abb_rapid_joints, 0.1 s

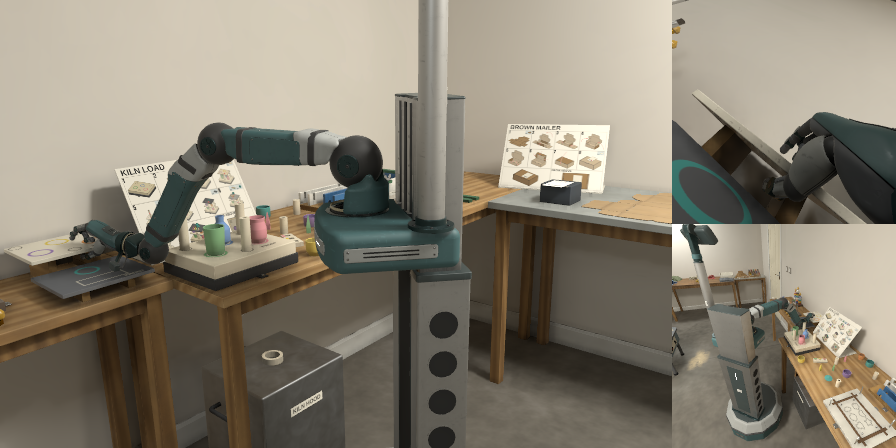R joints 27 78 69 -64 0, 779 -347 884, 77 -39 -50, 44 -22 87, 27, tips 15 18 124, 15 75 125, 6 43 74. Torso joints 650. Base. Camera 226 1244 1326, -9 -96 -25, -99 10 -3
MoveAbsJ [26.9,77.8,69.5,-64.5,0.0], vmax, fine, tool0;
g_MoveTo 26.8;
Set_thumb [15.4,17.5,124.3];
Set_index [15.5,75.3,125.4];
Set_middle [6.1,43.3,74.3];
Set_torso [649.7];
Set_base [0.0,0.0,0.0];

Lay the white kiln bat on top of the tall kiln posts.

MoveAbsJ [26.9,78.2,68.7,-68.1,0.1], vmax, fine, tool0;
g_MoveTo 25.7;
Set_thumb [15.3,18.5,124.3];
Set_index [15.5,75.4,125.4];
Set_middle [6.1,43.3,73.5];
Set_base [0.3,0.0,0.0];
